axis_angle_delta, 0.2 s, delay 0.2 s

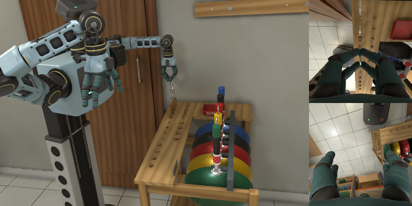R 369 -271 494, 0 0 -100, 0 100 0, 112, tips 19 -66 131, 19 66 131, -19 66 131, -19 -66 131. L 186 575 234, 0 0 -100, 97 24 0, 0, tips 18 6 130, 19 -8 130, -19 -6 130, -19 7 130. Base. Camera 947 -973 847, -45 80 -40, 88 46 -8

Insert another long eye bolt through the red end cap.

right position: 0.0 0.0 0.0; thumb: 0.0 0.0 0.0; index: 0.0 0.0 0.0; middle: 0.0 0.0 0.0; ring: 0.0 0.0 0.0
left position: 5.3 -6.5 3.9; rotation: -0.70 0.67 -0.26 0.3; thumb: 0.0 -0.2 -0.1; index: 0.0 0.3 -0.1; middle: 0.0 0.3 -0.1; ring: 0.0 -0.3 -0.1
base: 0.0 0.0 0.0
